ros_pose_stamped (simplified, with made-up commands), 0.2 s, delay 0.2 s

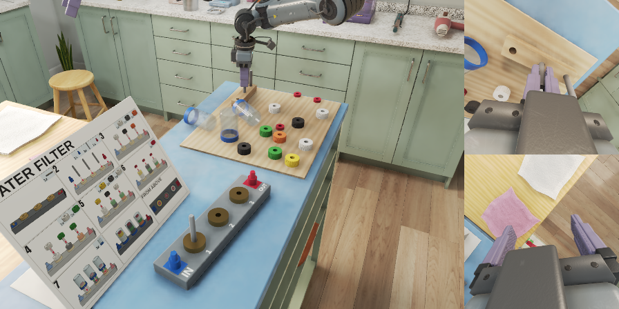R 429 -382 353, 46 -14 -88, -29 -96 0, 94. L -15 -116 71, 0 0 -100, -75 -66 0, 10. Base. Camera 839 780 638, -54 -61 -58, -74 67 -1
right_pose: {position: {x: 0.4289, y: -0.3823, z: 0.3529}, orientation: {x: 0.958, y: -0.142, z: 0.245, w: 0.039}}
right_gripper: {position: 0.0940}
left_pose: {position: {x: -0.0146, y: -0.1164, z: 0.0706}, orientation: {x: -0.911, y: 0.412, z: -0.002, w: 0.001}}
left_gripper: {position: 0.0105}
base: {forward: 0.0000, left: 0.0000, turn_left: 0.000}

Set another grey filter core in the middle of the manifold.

right_pose: {position: {x: 0.4290, y: -0.3823, z: 0.3530}, orientation: {x: 0.958, y: -0.142, z: 0.245, w: 0.039}}
left_pose: {position: {x: -0.0032, y: -0.1021, z: 0.1318}, orientation: {x: -0.911, y: 0.412, z: -0.002, w: 0.000}}
left_gripper: {position: 0.0000}
base: {forward: 0.0001, left: 0.0001, turn_left: 0.000}
